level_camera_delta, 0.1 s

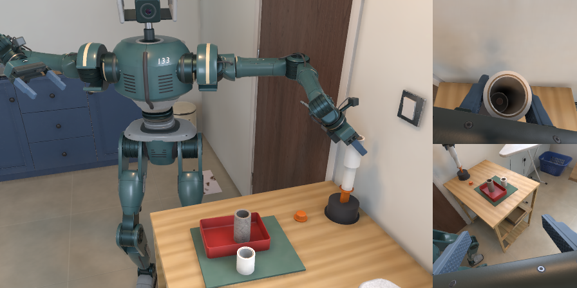R -517 401 1130, 75 56 -37, -38 -10 -92, 110. L 459 589 1107, 69 72 9, 13 0 -99, 50. Base. Camera 859, 0 46 89, 100 0 0

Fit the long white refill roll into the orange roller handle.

R500500500 L499528500500500500499 B500500500
